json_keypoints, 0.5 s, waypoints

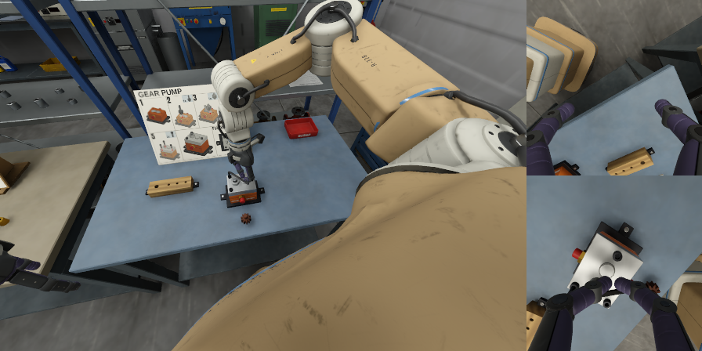R 386 -241 125, 1 0 -100, -100 1 -1, 2, tips 0 -11 146, 0 8 146. L 402 234 192, 1 -2 -100, 86 50 0, 97, tips 0 57 146, 0 -56 146. Base. Head -41 52. Camera 76 -52 599, 46 -40 -79, -66 -75 0
{"right": {"points": [385.7, -240.6, 245.0, 397.2, -241.3, 125.1, 375.4, -241.0, 125.0], "thumb": [0.0, -10.7, 145.9], "index": [0.0, 7.8, 145.6]}, "left": {"points": [400.7, 236.2, 311.7, 452.2, 263.4, 191.7, 351.5, 204.6, 191.8], "thumb": [0.0, 57.0, 145.6], "index": [0.0, -56.2, 146.4]}, "base": [0.0, 0.0, 0.000], "head": [-0.720, 0.910]}

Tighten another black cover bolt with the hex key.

{"right": {"points": [381.1, -223.4, 242.8, 401.7, -227.3, 122.9, 361.2, -218.6, 122.8], "thumb": [0.0, -10.7, 146.6], "index": [0.0, 28.0, 151.7]}, "left": {"points": [400.6, 236.6, 311.6, 452.1, 263.7, 191.6, 351.4, 204.9, 191.7], "thumb": [0.0, 56.8, 145.7], "index": [0.0, -56.4, 146.4]}, "base": [0.0, 0.1, 0.000], "head": [-0.719, 0.910]}
